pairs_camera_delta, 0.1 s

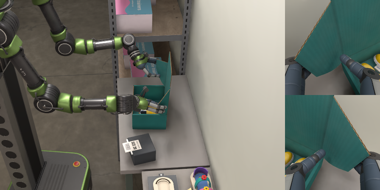R 90 58 1852, 88 19 44, 36 34 -87, 32, tips 0 -24 146, 12 27 147, -12 23 147. L 93 -128 2069, 87 48 11, -38 81 -45, 33, tips 0 25 146, 12 -28 147, -12 -23 147. Base. Camera 1438, 0 -76 -65

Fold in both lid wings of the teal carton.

R: position x=-4 y=-13 z=+7 rotation rx=+7.5 ry=+7.7 rz=-0.6 grip=-7 thumb thumb_x=+0 thumb_y=+5 thumb_z=+0 index index_x=+0 index_y=-1 index_z=-1 middle middle_x=+0 middle_y=-5 middle_z=+0 | L: position x=-5 y=+5 z=-14 rotation rx=-7.6 ry=-0.9 rz=-7.3 grip=-7 thumb thumb_x=+0 thumb_y=-6 thumb_z=+0 index index_x=+0 index_y=+1 index_z=+0 middle middle_x=+0 middle_y=+5 middle_z=+0 | base forward=+0 left=+0 turn_left=+0.0
